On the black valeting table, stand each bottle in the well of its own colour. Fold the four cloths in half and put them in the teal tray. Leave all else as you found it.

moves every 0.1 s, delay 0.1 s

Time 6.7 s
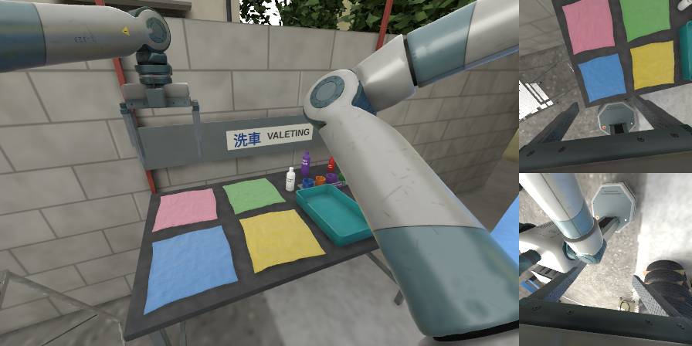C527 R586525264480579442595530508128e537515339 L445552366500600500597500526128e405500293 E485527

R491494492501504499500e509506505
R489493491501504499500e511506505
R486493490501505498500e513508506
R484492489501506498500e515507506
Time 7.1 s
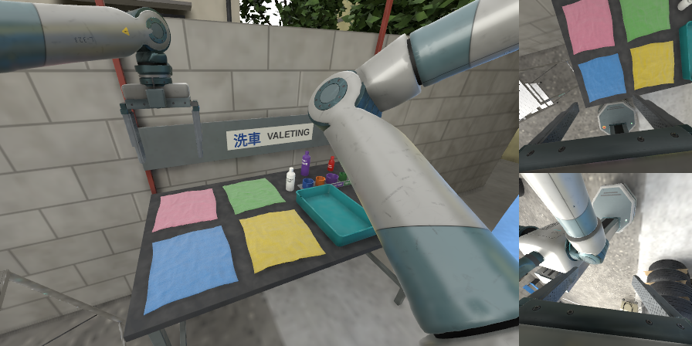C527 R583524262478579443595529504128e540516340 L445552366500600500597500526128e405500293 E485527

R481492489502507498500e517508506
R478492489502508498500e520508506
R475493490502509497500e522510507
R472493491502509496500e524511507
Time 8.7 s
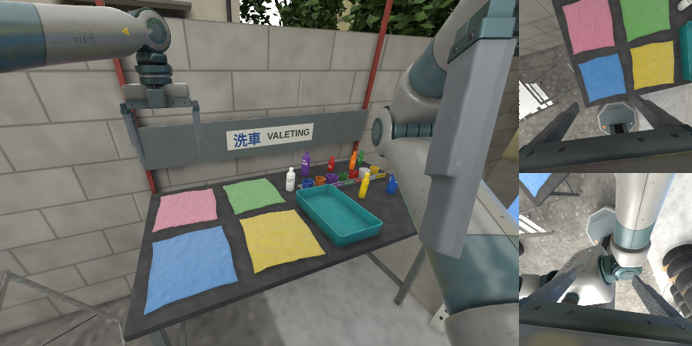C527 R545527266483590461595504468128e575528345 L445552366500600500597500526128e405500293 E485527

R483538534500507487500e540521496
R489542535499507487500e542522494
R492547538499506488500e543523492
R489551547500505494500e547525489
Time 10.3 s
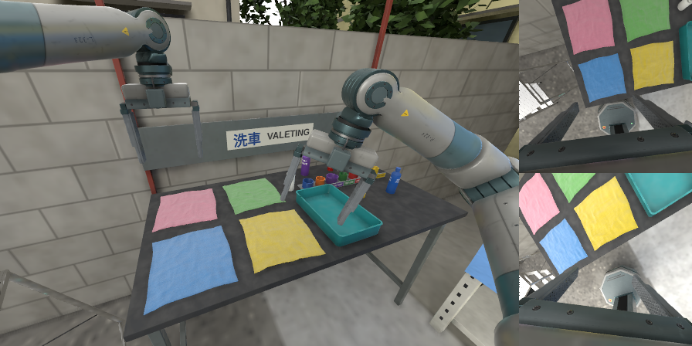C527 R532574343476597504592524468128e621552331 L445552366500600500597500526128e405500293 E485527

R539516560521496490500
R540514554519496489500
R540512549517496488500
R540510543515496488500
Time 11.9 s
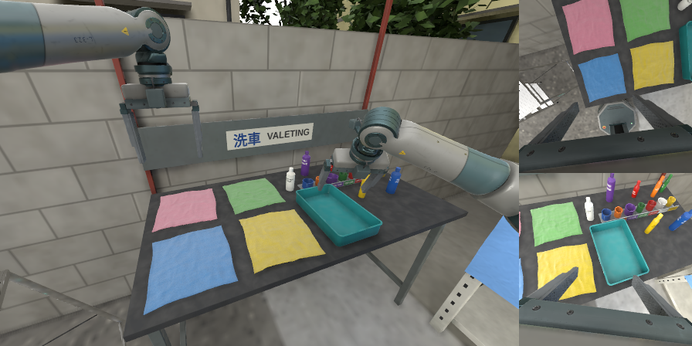C527 R568587388504587549600500492128e636559318 L445552366500600500597500526128e404500293 E485527

hold
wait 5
B503497500
B507491501
R499499500 B512484502
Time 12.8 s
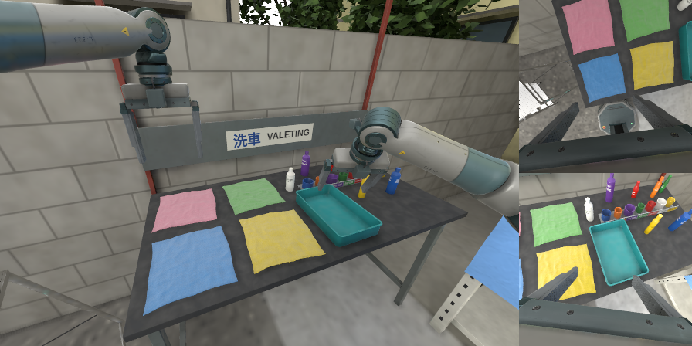C527 R568587388504587550600500491128e636559318 L445552366500600500597500526128e405500293 E485527

B516478503
B521472503
B525467503
B529462504
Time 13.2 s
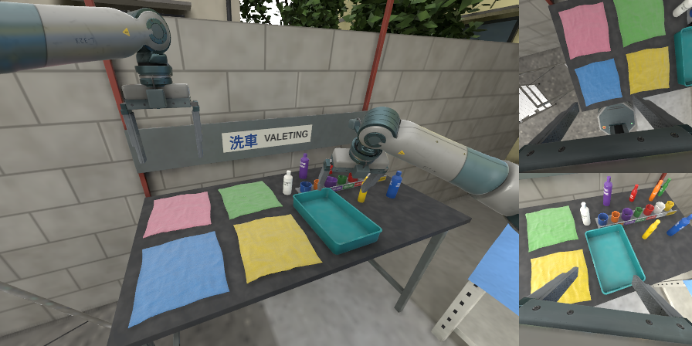C527 R568587388504587549600500491128e636559319 L445552367500600500597500526128e405500293 E485527

B532457504
B536453505
L500499499 B538450505
B541447506
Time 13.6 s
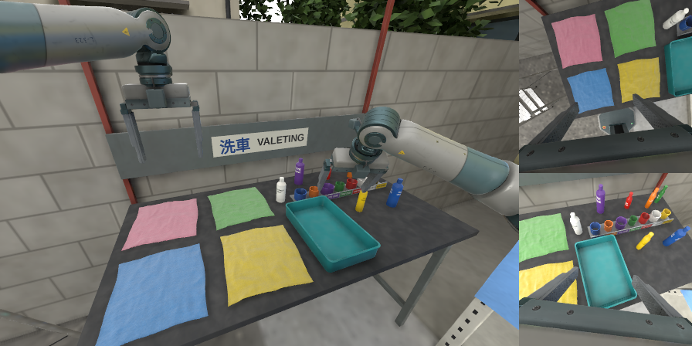C527 R568587388504587549600500491128e634559316 L445552366500600500597500526128e403500291 E485527

B542445506
B544443506
B544442506
B544441506
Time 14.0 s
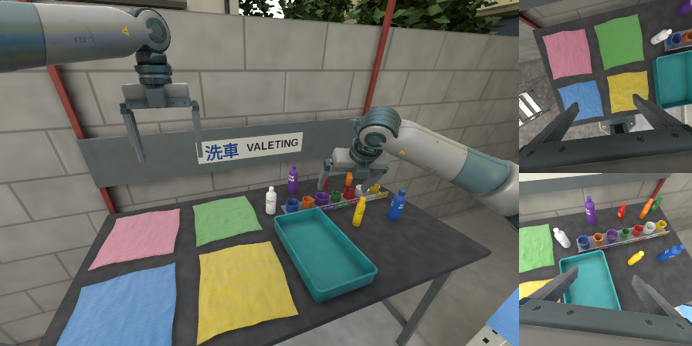C527 R568587388504587549600500491128e634559315 L445552366500600500597500526128e402500290 E485527

B544442506
B544443506
B542445506
B540447505
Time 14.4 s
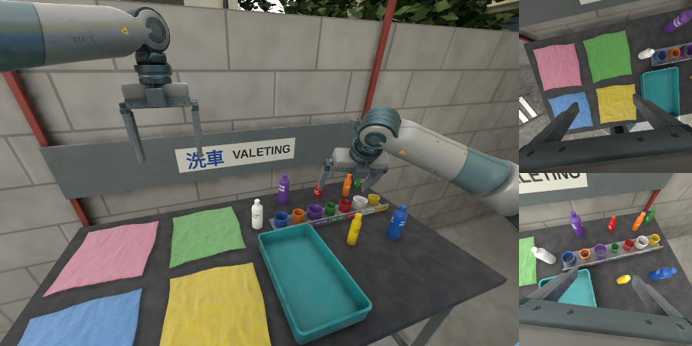C527 R568587388504587549600500491128e633559315 L445552366500600500597500526128e402500290 E485527

B538450505
B536453505
B532458505
B528463504
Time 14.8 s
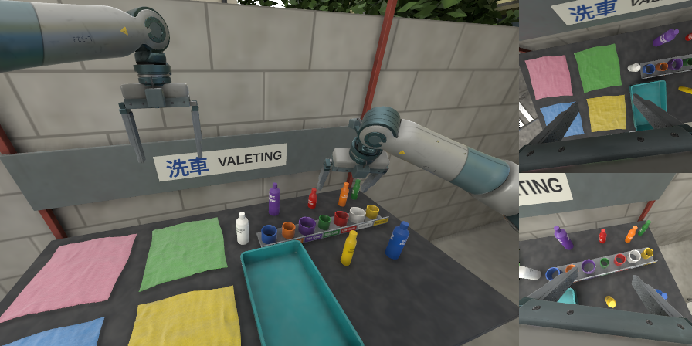C527 R568587387504587549600500491128e635559318 L445552366500600500597500526128e404500292 E485527

B525468503
B521473503
B516478502
B511484502
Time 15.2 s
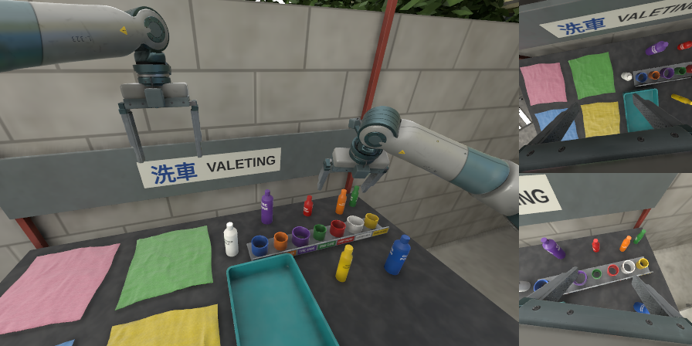C527 R568587387504587549600500491128e635559317 L445552366500600500597500526128e403500291 E485527

B507491501
hold
hold
hold
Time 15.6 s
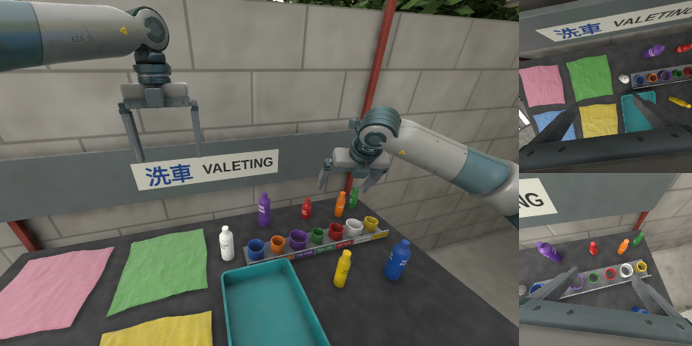C527 R568587387504587549600500491128e635559318 L445552366500600500597500526128e404500292 E485527

hold
hold
hold
hold
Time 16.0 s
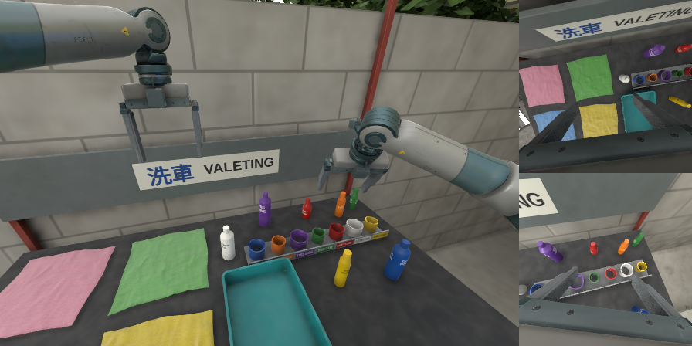C527 R568587388504587549600500491128e636559318 L445552366500600500597500526128e404500293 E485527

hold
R499498498
E502512
E505537
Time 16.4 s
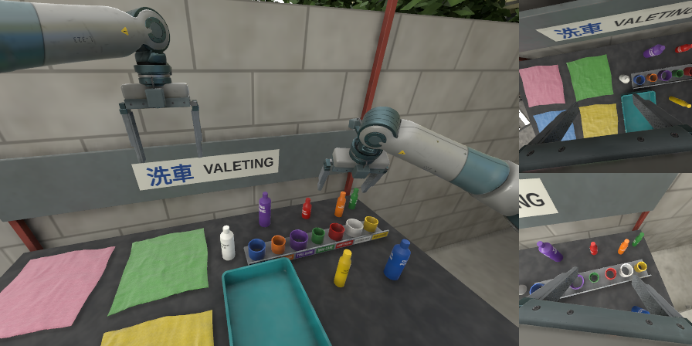C527 R568587388504587549600500491128e636559318 L445552366500600500597500526128e404500293 E485527

E508565
E510579
E509570
hold
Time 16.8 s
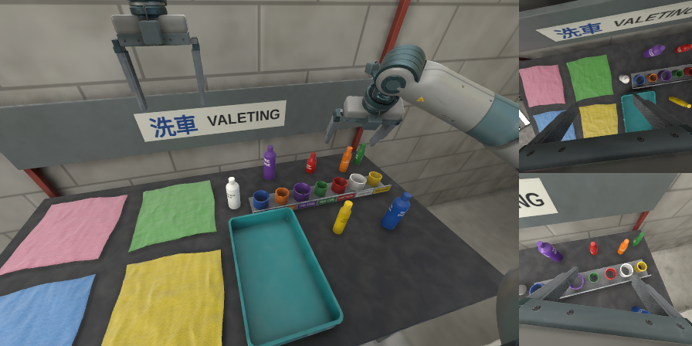C542 R573581387506587549599500488128e639553316 L450546370500600500597500523128e407494298 E487542

hold
hold
hold
hold
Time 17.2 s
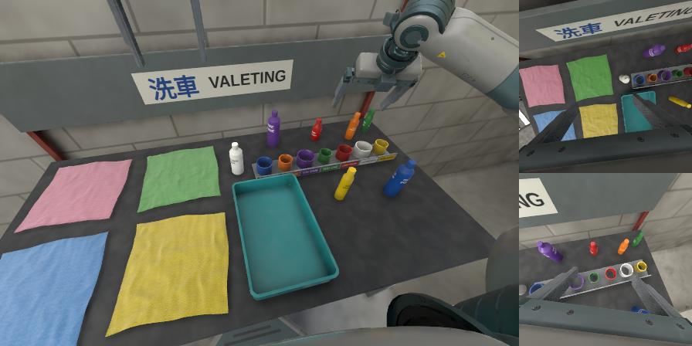C548 R576579388506587549599500487128e640550315 L452543372500600500598500521128e408491300 E488548

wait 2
R503500502500500500497 L498501495500498500500
R507502507500501500490 L496504491500496500495
R514505513500502500500 L492507484500493499500
R520508519500503500488 L488510479499489499495
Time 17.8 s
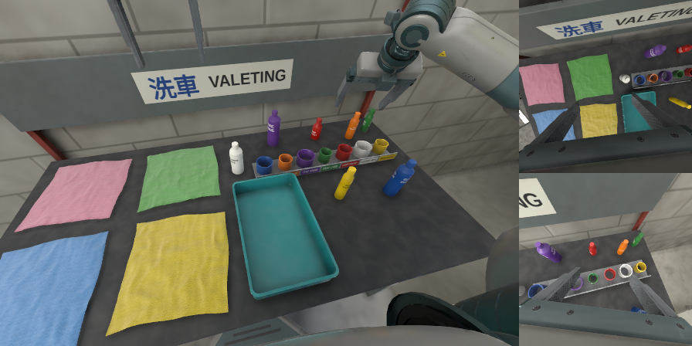C548 R577579389506587549599500486118e640551315 L452544371500600500597500524123e407491300 E488548

R528510526500503500500 L484514472499485498500
R534513532501504500488 L482517466499482498495
R539515536501504499500 L481519461499480498500
R541516538501504499488 L480520459499479498495e463498474
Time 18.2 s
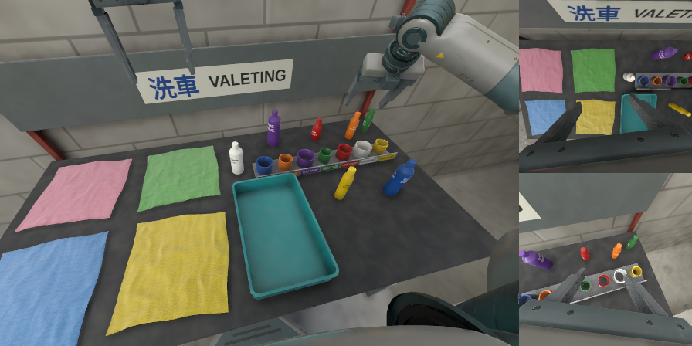C548 R586583398508587548598501483094e642552313 L447549362502600499592499539113e397491295 E488548

R543516539501504499500 L479521458498479498500e464499472
R543516541501505500488 L479521458498479498494e466500472
R543516541501505500500 L479521458498478498500e466502471
R542516541501505499488 L479521459498478498495e467503471
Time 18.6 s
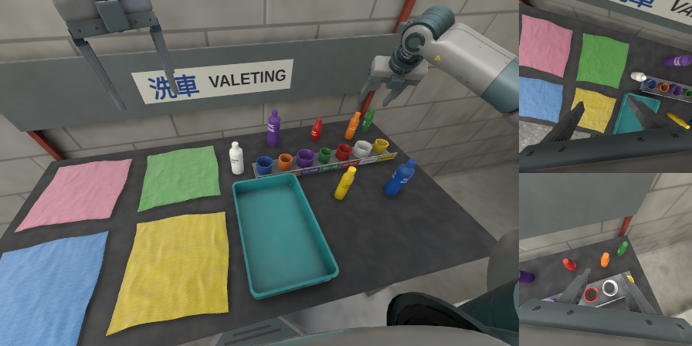C548 R600589411510587548598501478070e642554313 L441556349504600499580498560102e385490285 E488548

R541516539501505499500 L478521459499478498500e468504470
R539517537501505499494 L478522459499478498494e469505469
R533516533501504499500 L479521458499478498500e470506468
R526515528502503499500 L479521458498478498495e471507468
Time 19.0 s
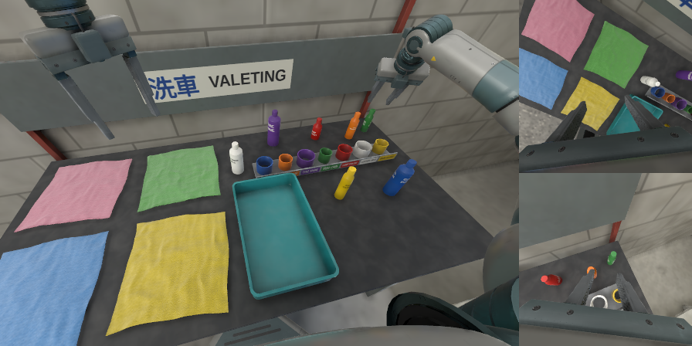C548 R614595424513587547596500473052e639556316 L434563336506600499562497578091e374490274 E488548

R519513522 L479521458498478498500e471509468
R512511517 L479522458498478497494e472510467
R509510513501501500500 L478522458498478498500
R506509511 L478522458498478498495
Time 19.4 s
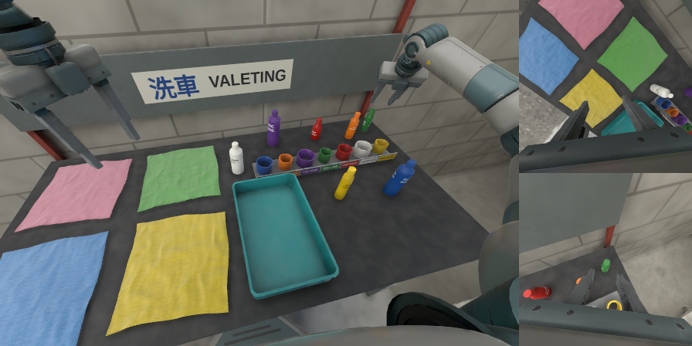C548 R620599431515587548596500471052e636557320 L428569325508600499544497590080e364493263 E488548

R505510510 L479521458499478498500e469525467
R503510510 L479522458499478498495e468531466
R503510509 L478522458499478498500e468536465
R502510508 L478522459498478498495e469540465
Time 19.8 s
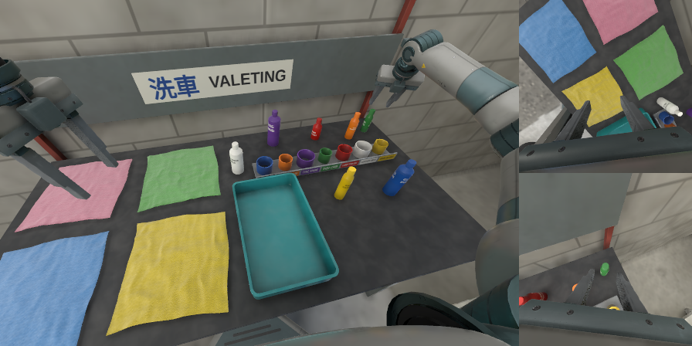C548 R622604436515587548595500470052e634559322 L421578310511599501517497599070e354499251 E488548

R503510508 L479521459498479498500
R502510508 L480520462498480498496
R502509507 L482518465499482499500e480536467
R502507505 L485515471499484499500e483535472
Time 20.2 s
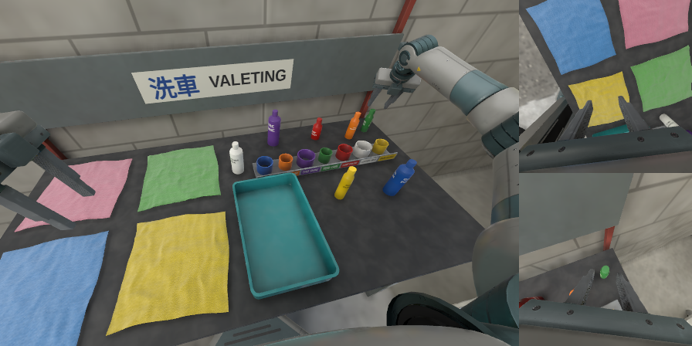C548 R623607439515587548595500470052e632560324 L414585297513599502493499600061e345512238 E488548

R502505504 L489511477499488499500
R501504503 L492508484499491499500
L495505490
hold
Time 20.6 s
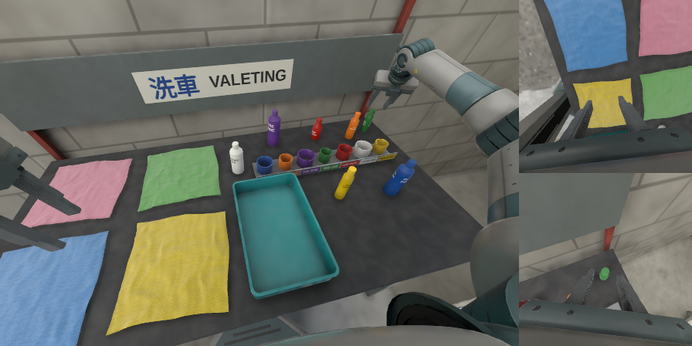C548 R624609441515587548595500470052e630561325 L411588290514599503479500598061e340522229 E488548

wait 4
L500499498
R501498499 L500498498
hold
hold
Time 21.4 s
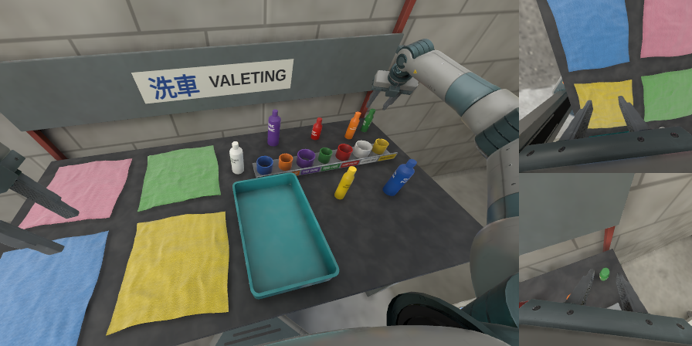C548 R624609441515586548595500470052e630561325 L410589289514599503478500598061e340523228 E488548

hold
hold
R500502500
R500506502
R501512504
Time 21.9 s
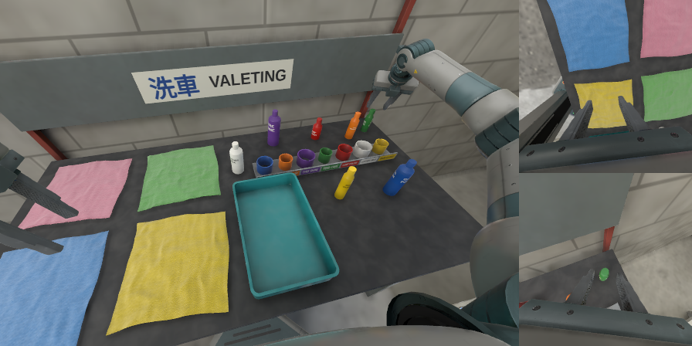C548 R624610441515586548595500470052e630561325 L410588289514599503478500598061e340523228 E488548

R502516506
R503518507
R502519508
R502516507
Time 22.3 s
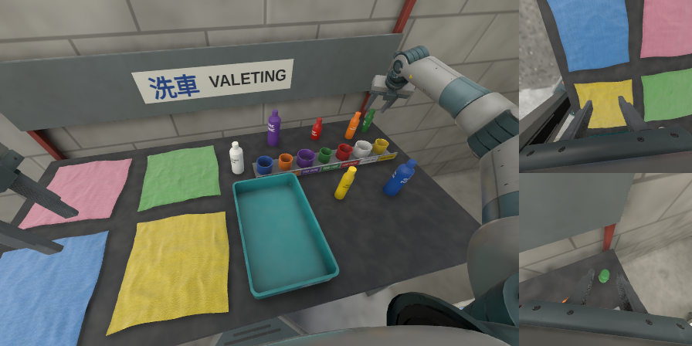C548 R625615443515587548595500470052e628563326 L410588289514599503478500598061e340523228 E488548

R501513505
R501507502500500499500
hold
hold
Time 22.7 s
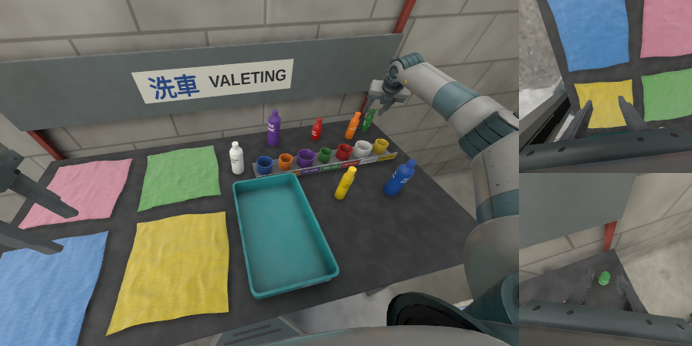C548 R625619445515587548595500470052e626565328 L410588289514599503478500598061e340523228 E488548

hold
R500498499500500500495
hold
R500498499500500500495
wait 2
R499499499500500500495
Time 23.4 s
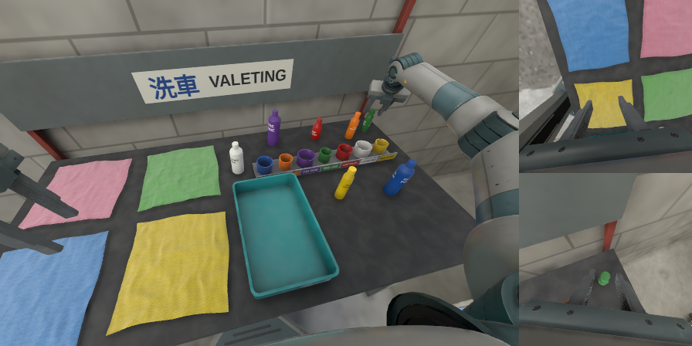C548 R625619445515587548595500470047e626565328 L410588289514599503478500598061e340523228 E488548

hold
R499499499500500500495
hold
R500498499500500500495
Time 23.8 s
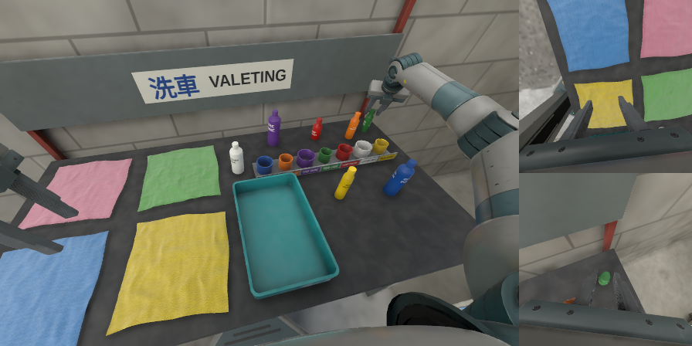C548 R625620445515587548595499470037e625565328 L410588289514599503478500598061e340523228 E488548

hold
R500498499500500500495
hold
R500499499500500500495
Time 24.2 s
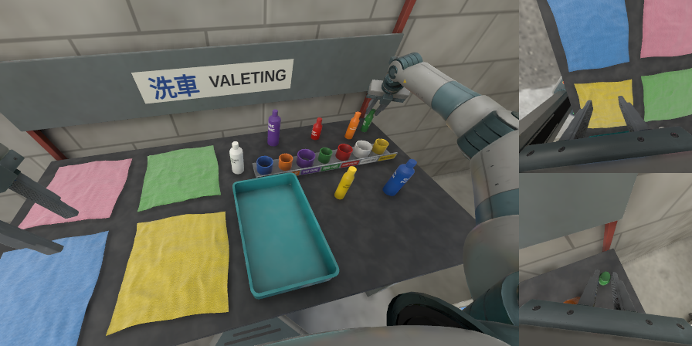C548 R625619445515587547595499470027e625565329 L410588289514599503478500598061e340523228 E488548

hold
R500499498500500500495
hold
hold
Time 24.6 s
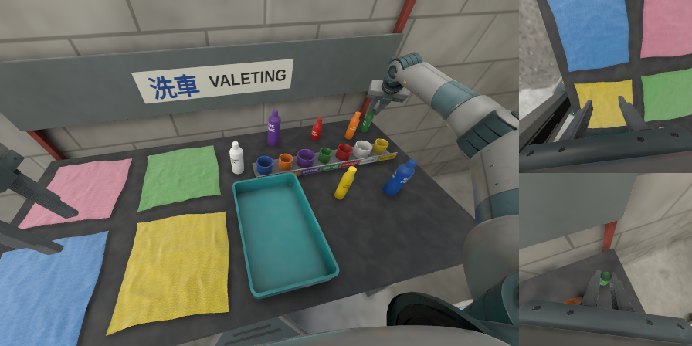C548 R625619445515587547595499470021e625565329 L410589289514599503478500598061e340523228 E488548

hold
R500499499500500500495
hold
R500499499500500500504
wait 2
R500495499
R500490498
R500482498
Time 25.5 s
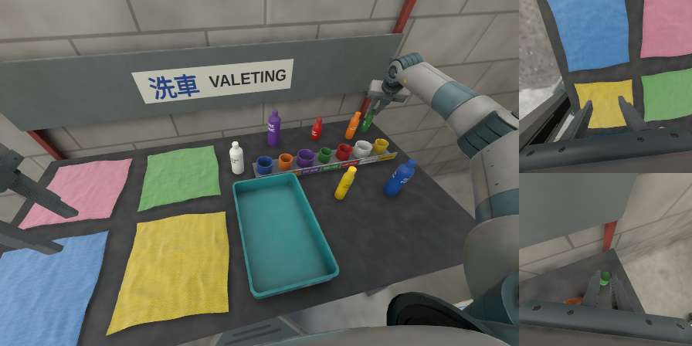C548 R625619445515587547595499470021e625565329 L410589289514599503478500598061e340523228 E488548

R500475497
R500467494
R500462490
R499462479500499500500
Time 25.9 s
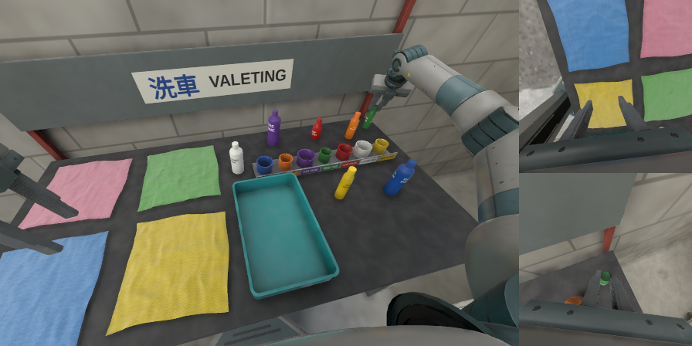C548 R625614445515587547595499470021e626562328 L410588289514599503478500598061e340523228 E488548

R499466467500498500500
R499474456500497501500
R499481450500497501500
R495487447500497501500
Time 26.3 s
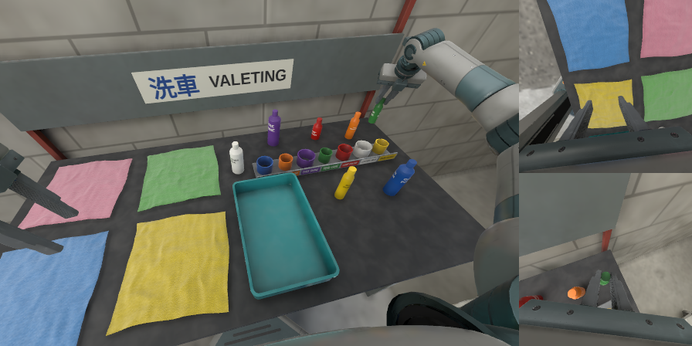C548 R625602436515586548596499472021e634558322 L410589289514599503478500598061e340523228 E488548

R490490447499497500500
R480492451499496500500
R470494456499495500500
R460497464499494501500
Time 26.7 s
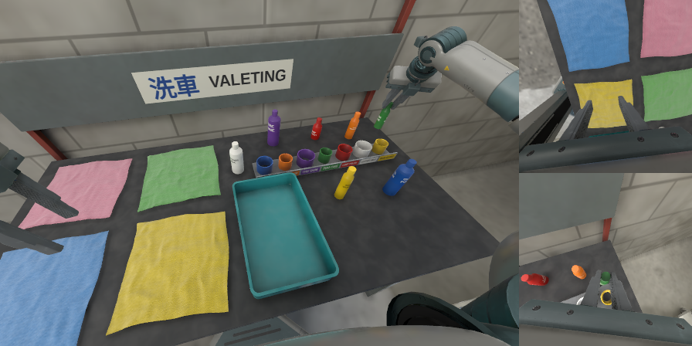C548 R622598420513586549597499475021e645557310 L410588290514599503478500598061e339523228 E488548

R454499470499494501500
R449500475499494501500
R448500478500495500500
R448500479500495500500
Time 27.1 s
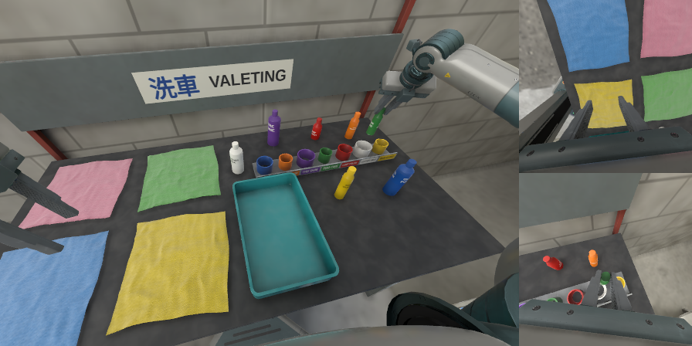C548 R609597410510587549598500481021e647557307 L410589290514599503478500598061e340523228 E488548

R448500479500495500500
R448500479499494501500e490501513
R448500479500494501500e488501515
R448500480500494501500e486501517
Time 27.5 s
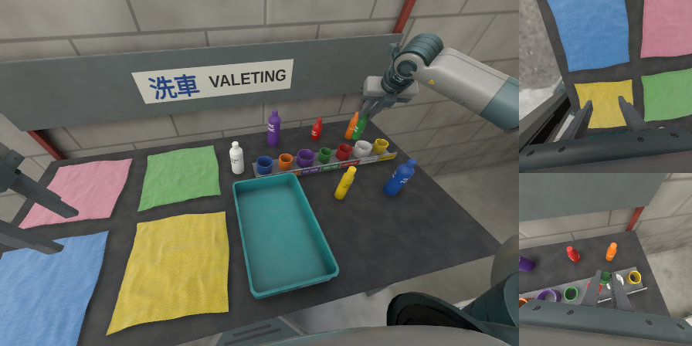C548 R592598403507586550599499487021e645558310 L410589290514599503478500598061e340523228 E488548

R448501480500494500500e483502520
R452501481500495500500
R457503483500495500500
R467509486
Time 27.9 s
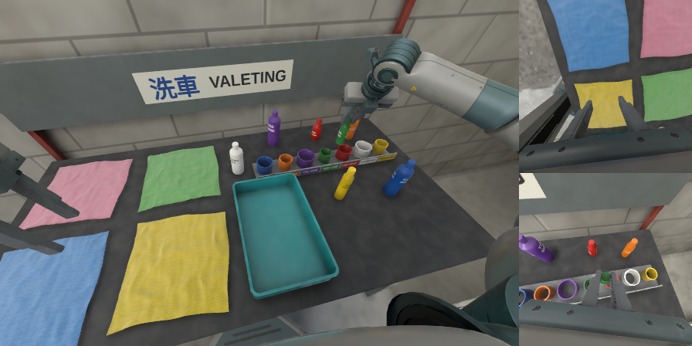C548 R576599397504587550600499493021e641559315 L410589290514599503478500598061e340523228 E488548

R478515490
R489517494
R495514497
R499509498
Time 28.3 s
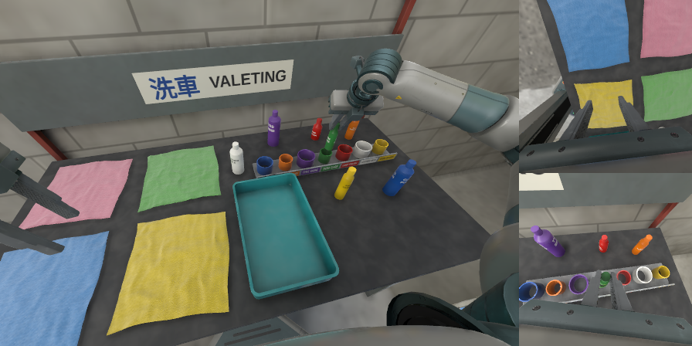C548 R567603393503587550600500496021e638561318 L410589290514599503478500598061e340523228 E488548

R500504499
hold
hold
hold
hold
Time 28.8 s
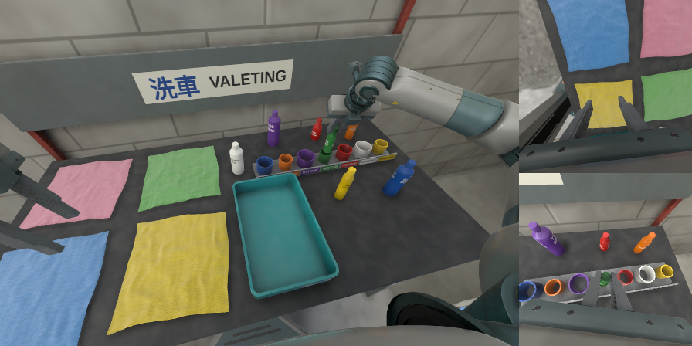C548 R566605393502587550600500496021e638562318 L410589290514599503478500598061e340523228 E488548

hold
hold
R501499500
hold
hold
R500499499
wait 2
R500501499
R499502499
R499504498
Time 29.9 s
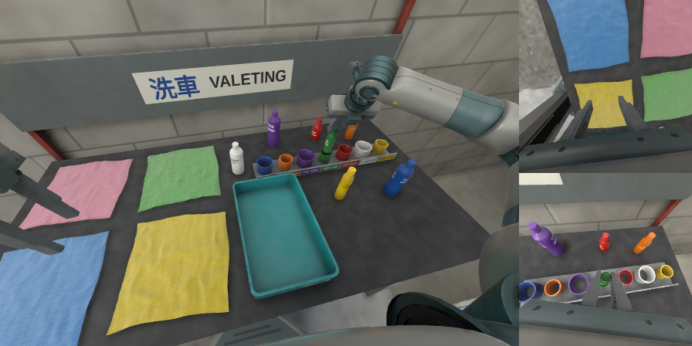C548 R567605394502587550600500496021e638562318 L410589290514599503478500598061e340523228 E488548

R499505498
R500506499
R500507499
R500507499
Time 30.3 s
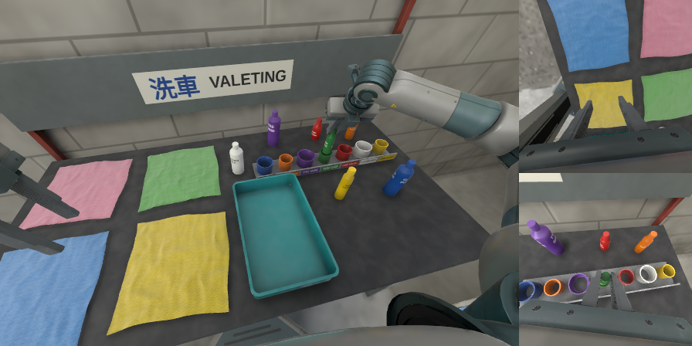C548 R566607393502587550600500496021e638563318 L410589290514599503478500598061e340523228 E488548

R500507499
R500506499
R500507499
R500507499
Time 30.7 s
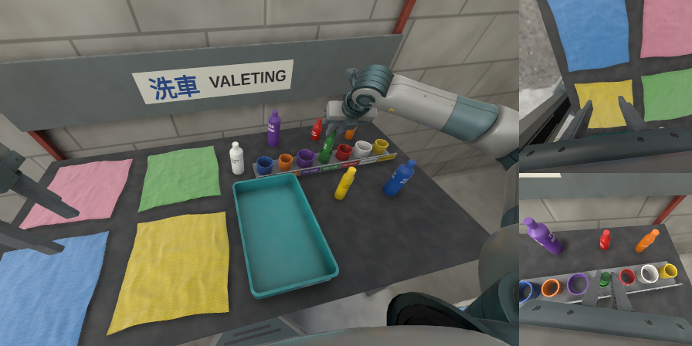C548 R566610393503586550600500496021e638564318 L410589290514599503478500598061e340523228 E488548

R500507499
R500506498
R500506498
R500507498
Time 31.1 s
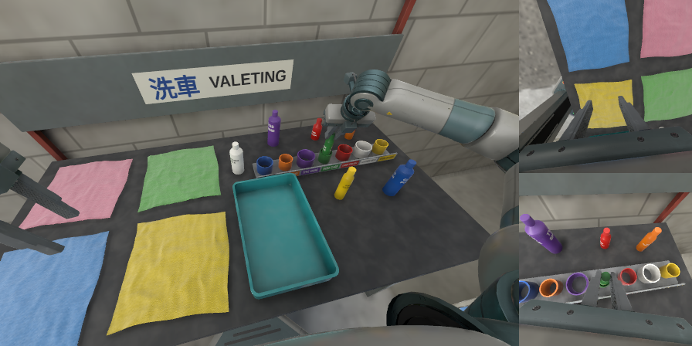C548 R566612394502586550600500496021e638565318 L410589290514599503478500598061e340523228 E488548

R500507499
R500507499
R500506499
R500506499
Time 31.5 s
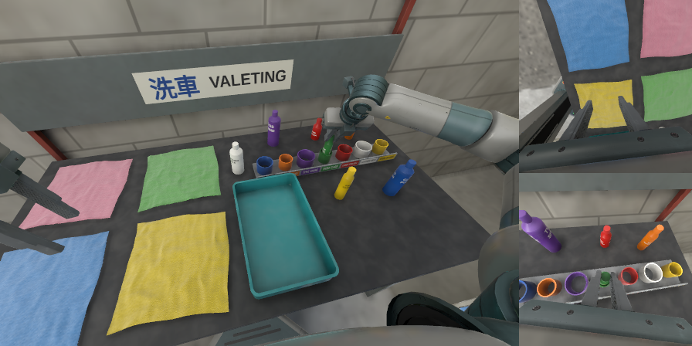C548 R566615393502586550600500496021e638566317 L410589290514599503478500598061e340523228 E488548

R500506499
R500507499
R500507499
R500507499
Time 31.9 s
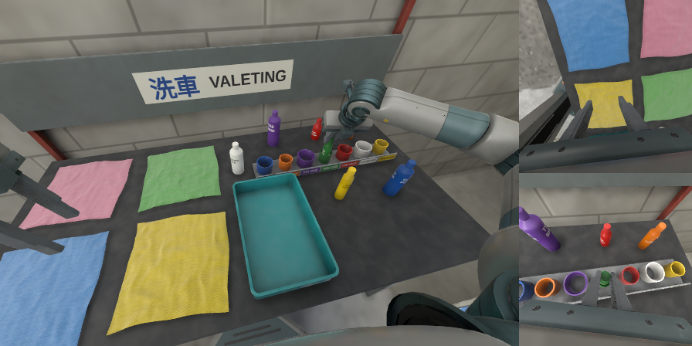C548 R566617393502586550600500496021e638567317 L410589290514599503478500598061e340523228 E488548

R500507498
R500499499
hold
hold
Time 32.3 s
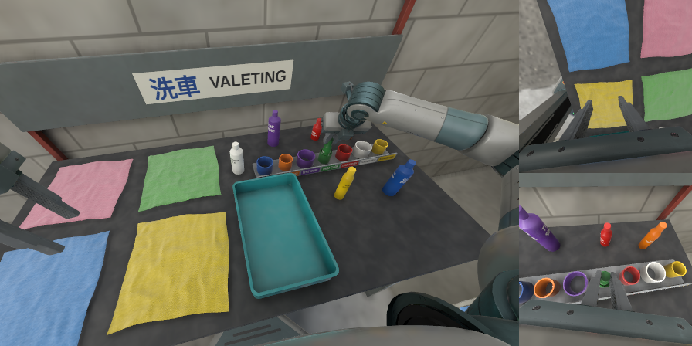C548 R566618394502586551600500496021e638567317 L410589290514599503478500598061e340523229 E488548

hold
hold
R501499498
R501499498500500500531
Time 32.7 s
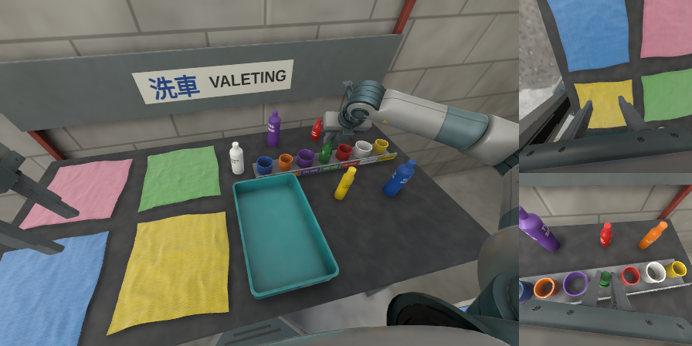C548 R566618394502586550600500496021e638567317 L410589290514599503478500598061e340523228 E488548

hold
hold
hold
R500498499
